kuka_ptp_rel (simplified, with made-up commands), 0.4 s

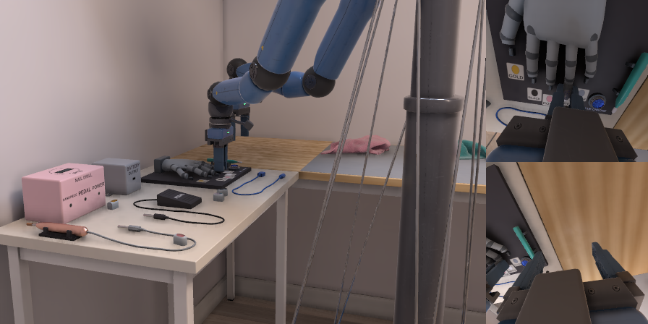R joints 14 21 81 0 -102 -14, 549 -330 102, 0 0 -100, 0 -100 0, 94. L joints -38 33 49 0 -82 44, 505 -119 37, 1 0 -100, 11 -99 0, 15. Torso joints 758. Base. Camera -258 1288 387, 43 -88 -21, -90 -44 0

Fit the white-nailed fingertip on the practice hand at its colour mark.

R: PTP_REL {A1 0.02, A2 -0.09, A3 0.21, A4 0.01, A5 -0.08, A6 -0.02}
L: PTP_REL {A1 0.20, A2 0.71, A3 -1.94, A4 0.45, A5 1.26, A6 -0.26}
L: GRIP(0.0)
